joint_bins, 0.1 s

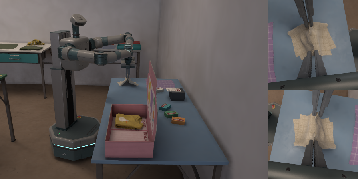R joints 92 22 -92 98 -78 73 -35, 569 28 88, -11 30 -95, 94 33 0, 4. L joints 102 46 -104 122 -87 63 5, 534 131 88, 10 -30 -95, -95 -33 0, 10. Torso joints 611. Base. Camera 1259 -2016 752, -27 90 -34, 95 30 3

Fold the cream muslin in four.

127 128 127 128 127 127 128 13 126 128 127 128 126 127 128 11 128 128 128 128
